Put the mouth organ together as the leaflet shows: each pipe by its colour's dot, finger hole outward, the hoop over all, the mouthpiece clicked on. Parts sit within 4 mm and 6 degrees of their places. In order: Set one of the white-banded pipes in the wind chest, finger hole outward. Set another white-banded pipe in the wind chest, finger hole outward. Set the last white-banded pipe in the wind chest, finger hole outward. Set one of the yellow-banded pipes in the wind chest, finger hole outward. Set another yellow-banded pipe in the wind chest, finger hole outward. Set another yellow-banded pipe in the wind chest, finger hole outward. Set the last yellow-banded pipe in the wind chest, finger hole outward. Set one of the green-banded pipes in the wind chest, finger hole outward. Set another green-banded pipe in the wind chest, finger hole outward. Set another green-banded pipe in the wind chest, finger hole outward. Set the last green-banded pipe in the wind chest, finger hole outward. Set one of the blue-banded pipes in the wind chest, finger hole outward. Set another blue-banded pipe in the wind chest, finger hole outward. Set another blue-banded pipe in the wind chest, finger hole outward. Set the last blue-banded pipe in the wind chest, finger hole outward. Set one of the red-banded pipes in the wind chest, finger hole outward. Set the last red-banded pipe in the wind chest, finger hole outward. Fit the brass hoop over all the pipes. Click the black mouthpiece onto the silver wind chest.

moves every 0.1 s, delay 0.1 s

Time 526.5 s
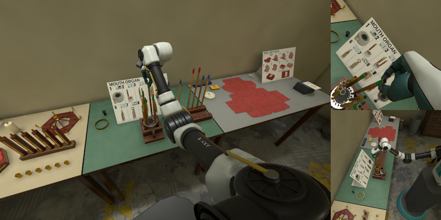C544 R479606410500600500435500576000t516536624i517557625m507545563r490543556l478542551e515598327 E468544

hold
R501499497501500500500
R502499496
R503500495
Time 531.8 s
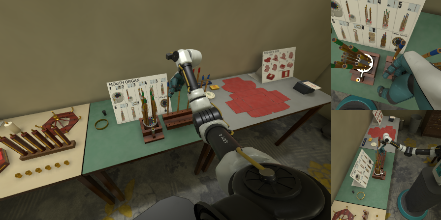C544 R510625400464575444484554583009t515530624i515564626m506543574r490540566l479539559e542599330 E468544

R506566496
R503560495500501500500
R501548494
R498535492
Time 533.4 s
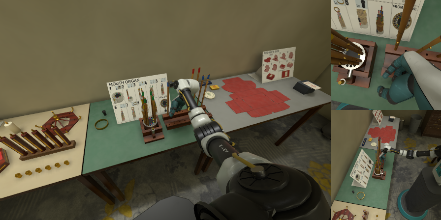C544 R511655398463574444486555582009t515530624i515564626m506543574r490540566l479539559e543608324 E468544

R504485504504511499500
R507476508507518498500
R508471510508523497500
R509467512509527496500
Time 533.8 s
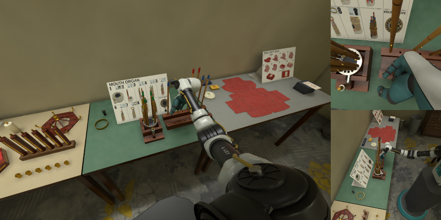C544 R512649401455578456502550587009t515530624i515564626m506543574r490540566l479539559e549611320 E468544

R509465513509528495500
R508465513509528494500
R507466513508529493500
R506466513507529492500
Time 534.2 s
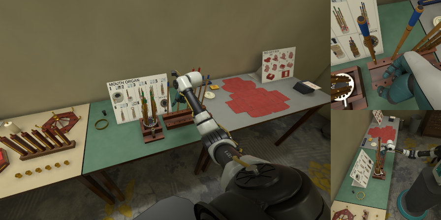C544 R516637408450585485538537585009t515530624i515564626m506543574r490540566l479539559e548613319 E468544

R506465513506529491500
R506465514505529490500
R506465514504529489500
R505466515503529489500
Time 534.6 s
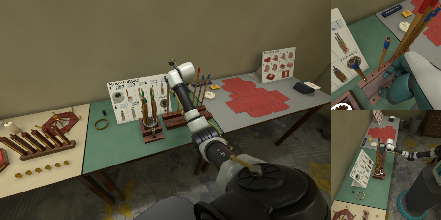C544 R519624415460591511572525565009t515529624i515564626m506543574r490540566l479539559e535609323 E468544

R505465515502530489500
R504466516501530488500
R504467515500529488500
R503471513499525490500
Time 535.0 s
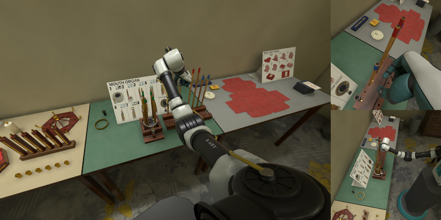C544 R522611422481595525594511531009t515529624i515564626m506543574r490540566l479539559e520594331 E468544

R503475511499521492500
R502486509499516494500
R501497507499510496500
R501503503499506498500
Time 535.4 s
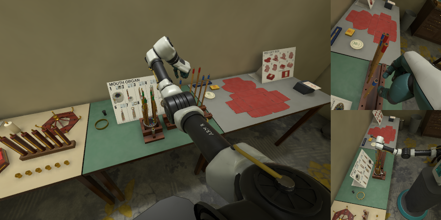C544 R524604427498596526600501504009t515529624i515564626m506543574r490540566l479539559e513575336 E468544

hold
R500499498
hold
hold
hold
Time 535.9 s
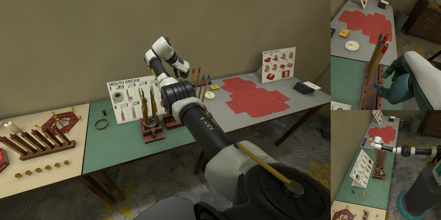C544 R524605428500597526600500501009t515529624i515564626m506543574r490540566l479539559e512572336 E468544

hold
hold
R500499497
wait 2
R500497497
hold
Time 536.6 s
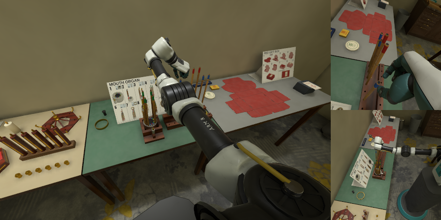C544 R524606428500597526600500501009t515529624i515564626m506543574r490540566l479539559e512572336 E468544

R500500497
R502507499
R503513501
R502516502500499500500
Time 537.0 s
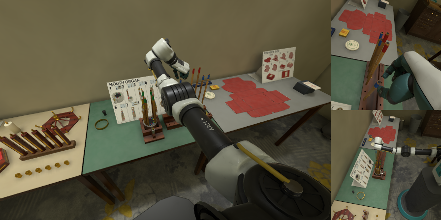C544 R525609428500597526600500501009t515529624i515564626m506543574r490540566l479539559e512572336 E468544

R501513501t500504500i501494500
R500507499
R500500498501500500500i501494500
Rt500503500i500494500
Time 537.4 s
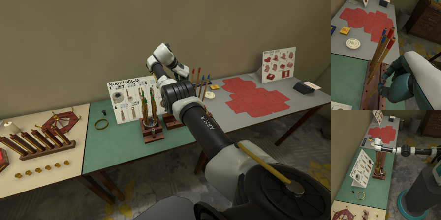C544 R525613429499597526600500502003t515533624i516559626m506543574r490540566l479539559e512571336 E468544

Rt500503500i500494500
Rt500499500i500497499
Rt500504499i501495498m500500499
Rt501510497i502491496m500500497r500500497l500500497
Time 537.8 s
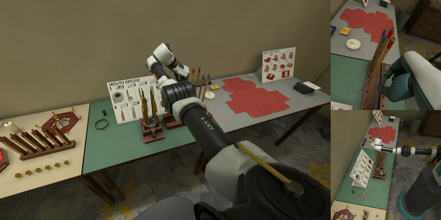C544 R525613430500597526600500502002t515532624i516555626m506543574r490540566l479539559e512572336 E468544

R500494497
R500482497t501510497i501491497m500500497r500500497l501500497
R500469497m500500497r500500497l501501498
R499459496500499500500m500500497l501501498
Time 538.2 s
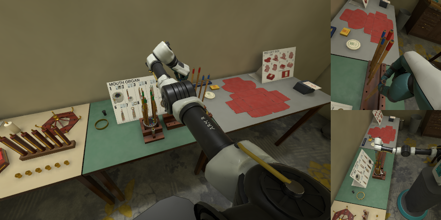C544 R525607429499597526600500502000t515534624i516555626m506543570r490540562l479540556e512570336 E468544

R498458494500496500500m500500497r500500497l500500498
R496466490500491500500m500500497l500500498
R494476486500486500500m500500497r500501497l500500498
R492484484500483500500
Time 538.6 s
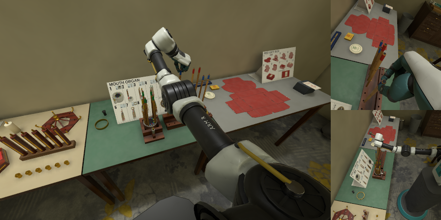C544 R524594427496597526599500513000t515534624i516555626m506544566r490540559l479540553e513575336 E468544

R490488483500481500500m500501497r500501498l500501498
R487492482500477499500
R483494481500473500500
R480496481500470500500r500501499l500501500
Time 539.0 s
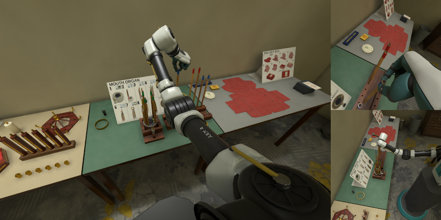C544 R519591420489597524591500542001t515534624i516555626m507545563r490541557l478541551e515588332 E468544

R478497482500468500500
R476498483500467500500
R475498484500466500500
R473498486500467500500
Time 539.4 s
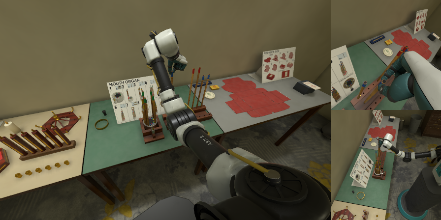C544 R509591414480597517564500577001t515534624i516555626m507545563r490542556l478542551e518598328 E468544

R473498489500467500500
R472498495500467501500
R474498500500467501500
R474498504500467501500
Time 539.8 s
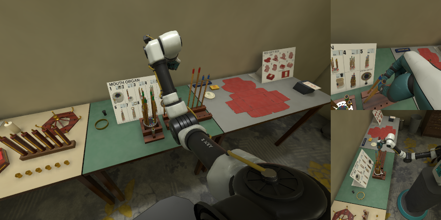C544 R498591412475597507524500597001t515534624i516555626m507545563r490542556l478542551e520599328 E468544

R474498506500467500500
R473498508500467500500
R473498509500467501500
R475497508500468501500
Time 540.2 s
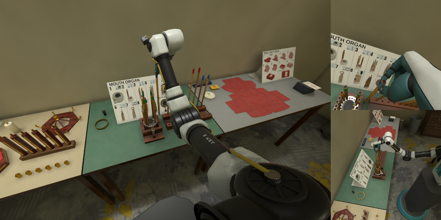C544 R488591414475597494479500598001t515534624i516555626m507545563r490542556l478542551e520593331 E468544

R477497504500469501500
R479497499500474501500
R481498495500478500500
R484498494500482500500
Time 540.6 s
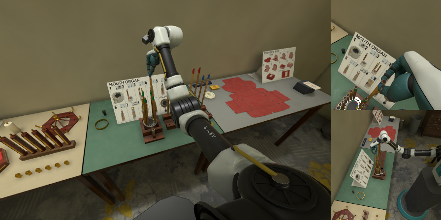C544 R480591415478597485444500583001t515534624i516555626m507545563r490542556l478542551e519584335 E468544

R487499493500485500500
R490501488500488501500
R492502486501492501500
R495501489501496500500
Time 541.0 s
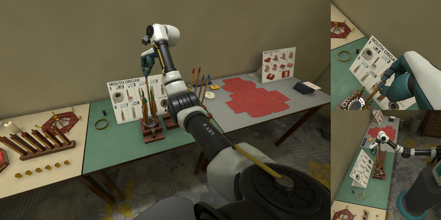C544 R476592411481596482431500572001t515534624i516555626m507545563r490542556l478542551e518583335 E468544

hold
hold
hold
hold
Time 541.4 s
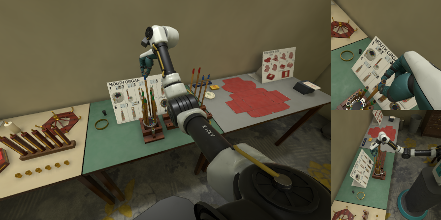C544 R475592410481597482430500571001t515534624i516555626m507545563r490542556l478542551e517584334 E468544

R502499498
R503500498
R504501497500501501500
R503500497
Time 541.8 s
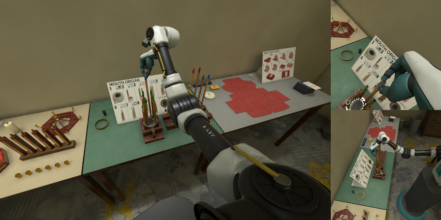C544 R476593410481596482430499572001t515534624i516555626m507545563r490542556l478542551e518585334 E468544

R503500497
R503500497
R503500497500500501500
R504500497
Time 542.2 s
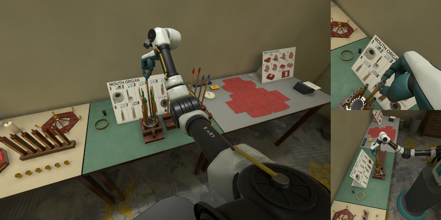C544 R477594410480596482431499572001t515534624i516555626m507545563r490542556l478542551e520586334 E468544

R504500497
R503500497
R501499498
hold
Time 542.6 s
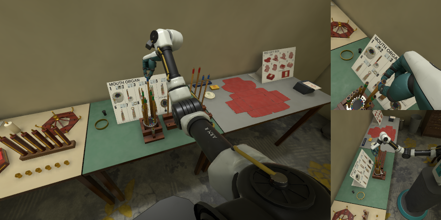C544 R478594409479596482431498572001t515534624i516555626m507545563r490542556l478542551e521588334 E468544

hold
hold
hold
hold
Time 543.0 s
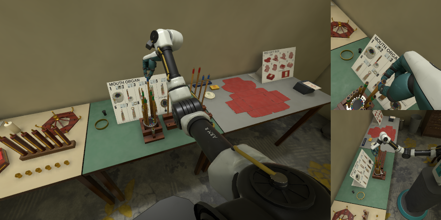C544 R478594410479596482431499572001t515534624i516555626m507545563r490542556l478542551e521587334 E468544

R499497499
hold
hold
hold
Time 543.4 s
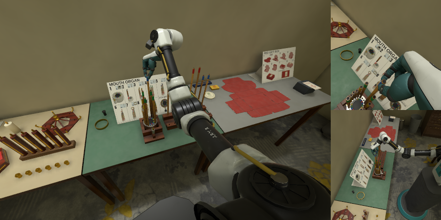C544 R478594410479596482431499572001t515534624i516555626m507545563r490542556l478542551e521587334 E468544

R499500499
R499501499
R499502498
R500501498
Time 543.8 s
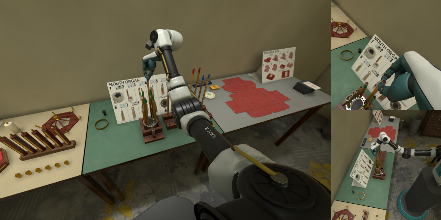C544 R478595410479596482431499572001t515534624i516555626m507545563r490542556l478542551e521587334 E468544

R500500498
hold
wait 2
R500506497
R500514497
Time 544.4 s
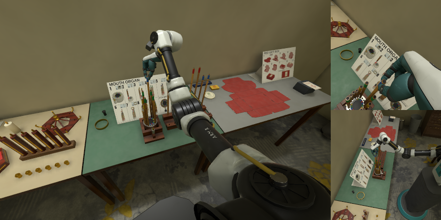C544 R478596410479596482431498572001t515534624i516555626m507545563r490542556l478542551e521588334 E468544

R500519496501501500500
R500516497
R500510497
hold
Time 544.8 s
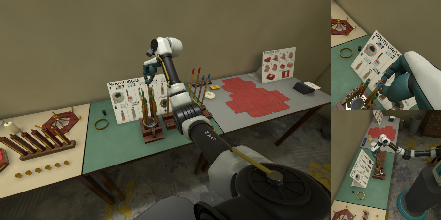C544 R478603409479596483431498573001t515534624i516555626m507545563r490542556l478542551e523593332 E468544

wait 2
R500499498
Rt500507498i501493498r500501500
Rt500502499i500498499
Rt500499500i500501500r500499500
Rt500497500i499503500r500499500
Rt500496500i499504500
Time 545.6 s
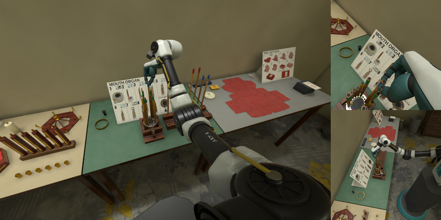C544 R478603409479596483431498573003t515533624i516557626m507545563r490542556l478542551e523593332 E468544

hold
Rt501500500i499505500m500499503r500499502l500499501
Rt500501500m500500504r500499506l501498505
R500496498t500500501i500504500m500500504l500499503
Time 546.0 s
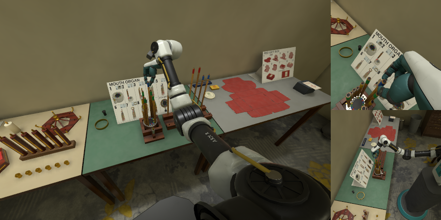C544 R478603409479596483431498573008t515530624i515561626m507544565r491541558l478541552e523593332 E468544

R500485499m500500507l501499505
R504475501500500501500t500499500r500500502l500499504
R521477510497503503500m500500505r500500502l501499503
R542490519494507506500l500500502
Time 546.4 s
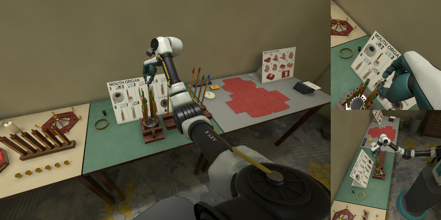C544 R479598410478596483431497573010t515530624i516564626m507544572r491541563l479539558e524589334 E468544

R557504527492511509500r499500502l500500501
R561511529492511510500
R556514526492510509500r500500502
R545512520494509508500
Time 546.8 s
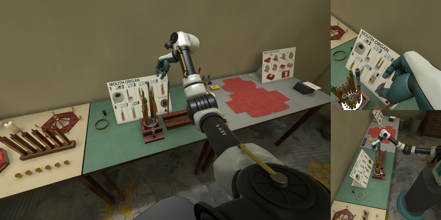C544 R500600421465591476442499581010t515529624i516564626m507544574r490540565l478539559e538581338 E468544

R527514511496507505500
R512514503498504503500
R503510498
R501503498
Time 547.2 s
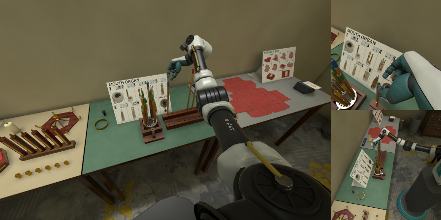C544 R510606425457586474448500586010t515529624i516564626m507544574r490540566l478539559e542579339 E468544

hold
hold
R499498497
R497502496
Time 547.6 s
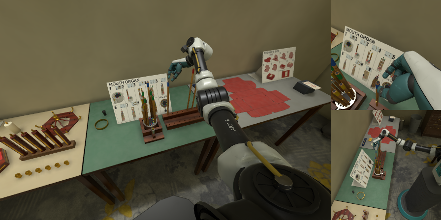C544 R510606426457586474448500586010t515529624i516564626m507544574r490540566l478539559e542578339 E468544

R494508495
R492513495
R492514495
R494511495501501499500
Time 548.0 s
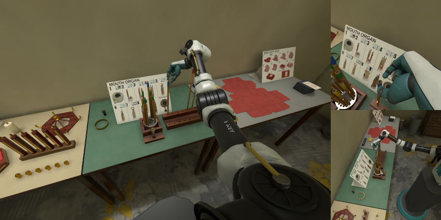C544 R508610425457586474448500586010t515529624i516564626m507544574r490540566l478539559e541582338 E468544

hold
hold
hold
Rt500504500i500494500
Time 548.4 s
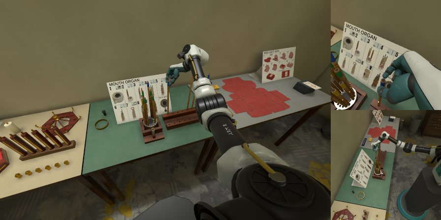C544 R507613424457587475449500586010t515529624i516564626m507544574r490540566l478539559e541585337 E468544

R499498498
Rt500504500i501494500
Rt500504500i501494500
Rt500504500i501494500
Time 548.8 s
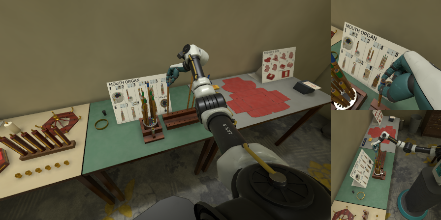C544 R507613425457587475449500586002t515534624i516558626m507544574r490540566l478539559e541584337 E468544

Rt500501500i500497499
Rt500505498i501493497m500500499r500500499l501500499
Rt501510497i502490496m500500497r500500497l501500497
R500491497t501510497i502491497
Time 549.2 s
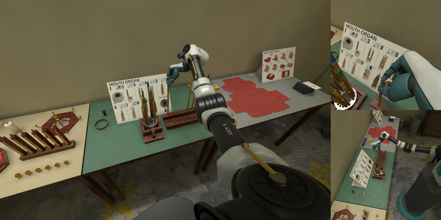C544 R507613425457587475449500586001t515534624i516556626m507544573r490540565l479539558e541584337 E468544

R499479497t501510497i501491497m500500497r500500497l501500497
R500466497m500500497r500500497
R499459498m500500497r500500497l500500498
R500458497
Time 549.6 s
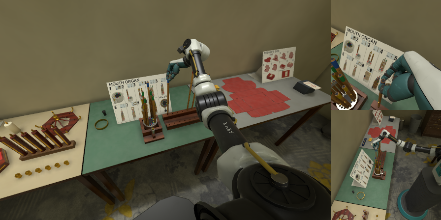C544 R507603424457587475449500586000t515535624i516556626m507544569r490540561l479539555e541581338 E468544

R500457497m500500497r500500497l500500498
R500457497
R499456498m500500497r500501497l500501498
R499457497
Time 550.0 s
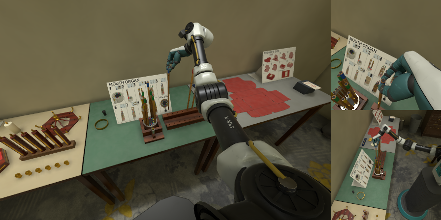C544 R507587424457587475449500586000t515535624i516556626m507544565r491540558l479540553e539572340 E468544

R500456496m500501497l500501499
R502462490r499501499l500501499
R505472481
R508486472500501500500
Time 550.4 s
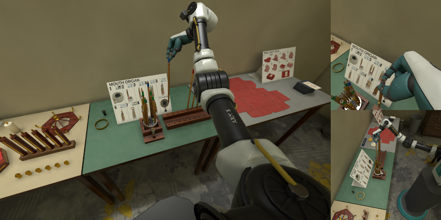C544 R508573422457587475449500586001t515535624i516556626m507545563r490542556l478541551e539567341 E468544

R506493466500502501500i502490497r500502499
R500498462499502501500
R489500460499502500500
R480500456499502500500
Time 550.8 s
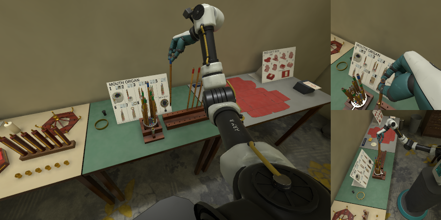C544 R508572408456587477452499588001t515535624i517556626m507545563r490543556l478541551e548582337 E468544

R475498453499503500500
R472498457
R467499471500502501500
R464505482500502501500
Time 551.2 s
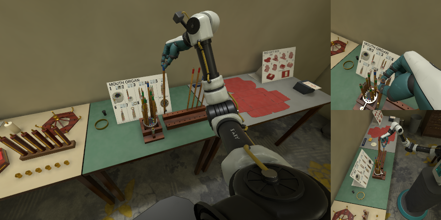C544 R498572394456587479455499590001t515535624i517556626m507545563r490543556l478541551e549591334 E468544

R466513486499502500500
R471521488
R475528494500501500500
R481534500
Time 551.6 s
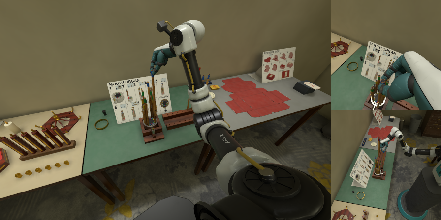C544 R486580390455587479457500591001t515535624i517556626m507545563r490543556l478541551e540599330 E468544

R488539502
R493534502
R497519501t503509497l500501500
hold
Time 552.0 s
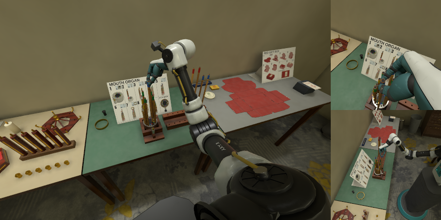C544 R482593391455587479458500591001t515535624i517556626m507545563r490543556l478542551e538606325 E468544

hold
hold
hold
hold
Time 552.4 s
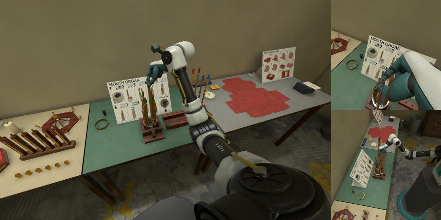C544 R482593391455587479458500591001t516535624i517556626m507545563r490543556l478542551e538607325 E468544

hold
R499498499
hold
hold
